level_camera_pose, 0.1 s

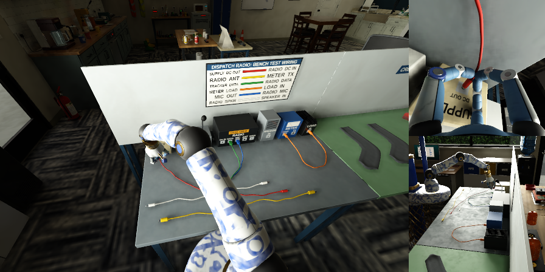R -252 695 591, -6 96 26, -98 0 -21, 2, tips 0 -13 134, 3 3 134, -9 6 132. Base. Head -10 42. Camera 721, 0 67 74, 100 0 0
R437674398494596526402500479002t500500500i500500500m500500500 B500500500 E500500

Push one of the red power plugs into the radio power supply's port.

R437672399494596527402500479000t500510493i489492489m509494493
